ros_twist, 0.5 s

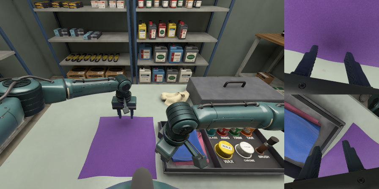R 311 -92 111, 5 0 -100, -72 69 -4, 40. L 532 84 50, 1 1 -100, 1 100 1, 50. Base. Head 0 40. Camera 114 0 547, 77 0 -64, 0 -100 0

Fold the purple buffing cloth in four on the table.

right_twist: {linear: {x: -0.015, y: 0.131, z: -0.022}, angular: {x: 0.03, y: 0.07, z: -0.62}}
right_gripper: {position: 0.044}
left_twist: {linear: {x: 0.042, y: 0.015, z: -0.039}, angular: {x: 0.00, y: 0.00, z: 0.00}}
left_gripper: {position: 0.050}
cmd_vel: {linear: {x: 0.000, y: 0.000}, angular: {z: 0.000}}
head: {pan: 0.00, tilt: 0.00}
